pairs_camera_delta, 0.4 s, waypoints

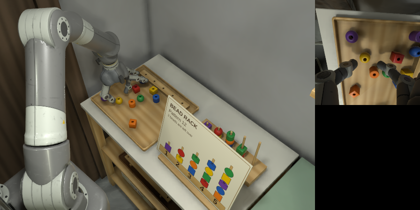R -162 -46 1422, 9 61 79, 75 -56 35, 48, tips 0 -37 176, 30 125 157, 0 35 178, -30 124 157. Base. Camera 1116, -5 -64 -77

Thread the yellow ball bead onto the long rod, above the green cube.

position x=-7 y=+2 z=+1 rotation rx=+0.1 ry=-0.2 rz=+0.2 grip=+1 thumb thumb_x=+0 thumb_y=+0 thumb_z=+0 index index_x=+0 index_y=+0 index_z=+0 middle middle_x=+0 middle_y=+1 middle_z=+0 ring ring_x=+0 ring_y=+0 ring_z=+0 | base forward=+0 left=+0 turn_left=+0.0
